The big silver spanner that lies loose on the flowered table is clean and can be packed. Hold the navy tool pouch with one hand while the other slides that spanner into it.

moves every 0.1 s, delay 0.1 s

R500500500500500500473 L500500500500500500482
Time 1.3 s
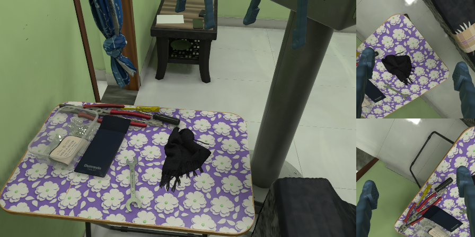C542 R515595461500600500558500418124e482548536 L555578405500600500558500419124e615528348

R491506491500510498500 L490509493504492498500
R477516476500526494460 L473524482509479495463
R465525461500541490460 L458537472514467493500
R458531454500549488460e503537479 L450545466517460492460
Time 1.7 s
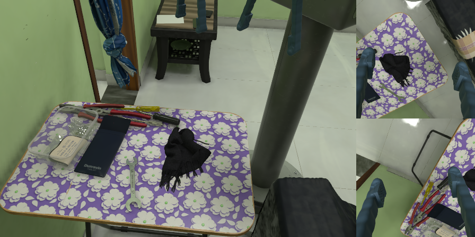C542 R511597457504600500544498410087e482550535 L551582402503600506568503427115e614531348

R456531452500551488463e505539476 L448546465517458492465
R456532452500552489460e507539475 L447546465517458492467
R455532452500552489473e509537473 L446546465517458492500
R455532452500552489500e511536472 L446546464517458492500
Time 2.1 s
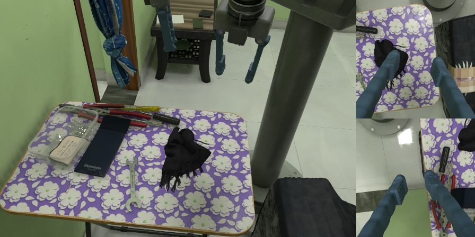C542 R497607441517598495487497401018e484561527 L533597391505596528594504467050e610545347

R454532451497552490500 L446546464518458496500
R454532450493552493500 L444546464518457502500
R454532450490552495500 L444546464517457508500
R453531450489552497500 L443545463517457511500
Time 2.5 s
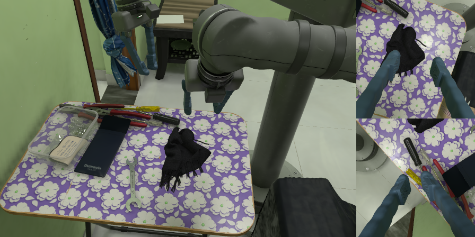C542 R482618425521596480433500426018e487573517 L515612379492588547599501515050e604559350

R452532450488552497500e516532484 L442545462517457512500
R452531450488553497500e515524483 L442544461517457512500
R451531450487553497500e514517481 L443544460517456511500
R451530450487553497500e513511477 L443544460516456511500
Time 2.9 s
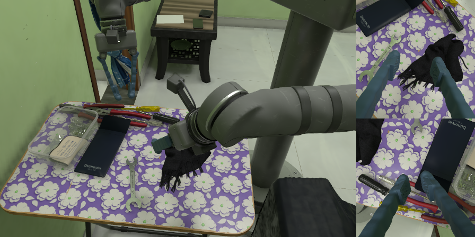C542 R466629408508592460403498476018e493583511 L496627367458575551580504560050e605575353

R461523460489542498500e510505479 L455536467513464509500
R477513476493526500500 L472522479508478507500
R490504490
hold
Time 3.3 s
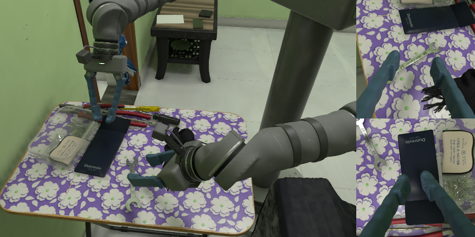C542 R455636396491587452402501520018e496585503 L483638357435564542554499584050e603588359

hold
hold
hold
hold
L499499500
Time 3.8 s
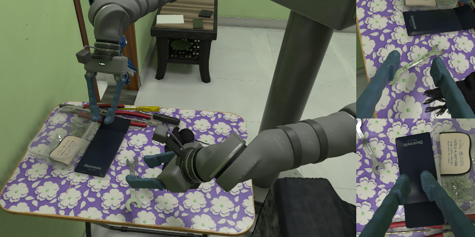C542 R454636396489587451402500521018e496586504 L482638357434563541552500585050e603589360

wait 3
L499501501
L494509503500499500500
L488519506
L484527508
